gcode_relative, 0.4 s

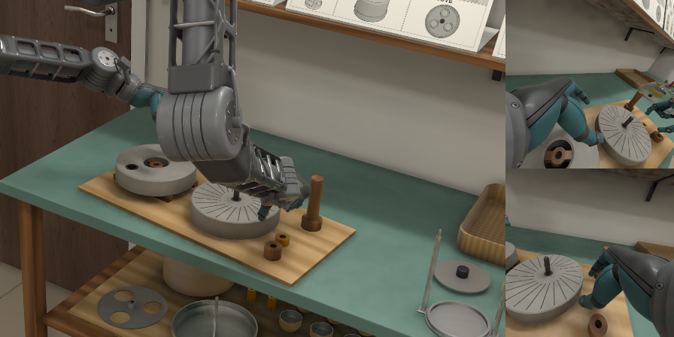R 295 -250 89, 19 42 -89, 98 -8 17, 29, tips 15 16 124, 15 77 125, 6 44 74, -10 40 67. L 343 26 149, -13 -76 -64, -99 16 1, 45, tips 15 -5 125, 15 -88 126, 6 -44 74, -10 -40 66. Base. Camera -950 -1010 927, 74 49 -46, 58 -81 8

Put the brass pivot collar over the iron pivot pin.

T1 G91 G1 X-6.0 Y-20.1 Z-6.7 A4.7 B2.6 C-15.3 S29.5
T2 G91 G1 X0.0 Y0.0 Z0.0 A0.0 B0.0 C0.0 S45.2
